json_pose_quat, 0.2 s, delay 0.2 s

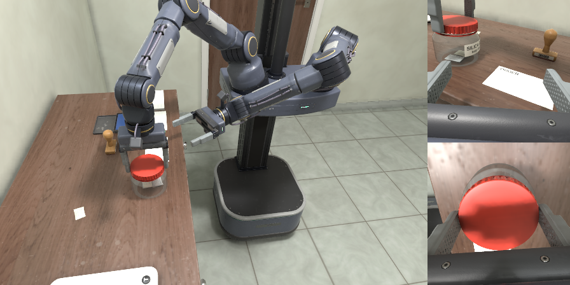R 503 -548 85, 0 1 -100, 3 -100 -1, 90. L 350 -433 71, 41 -91 -9, -91 -41 0, 110. Camera 1092 -479 630, -76 15 -63, 16 99 3
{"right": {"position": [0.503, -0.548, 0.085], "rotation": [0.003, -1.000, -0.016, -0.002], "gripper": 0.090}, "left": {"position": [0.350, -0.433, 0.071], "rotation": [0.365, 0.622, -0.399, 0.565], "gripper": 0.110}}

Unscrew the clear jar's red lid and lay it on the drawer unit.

{"right": {"position": [0.501, -0.547, 0.091], "rotation": [0.004, -1.000, -0.016, -0.001], "gripper": 0.079}}
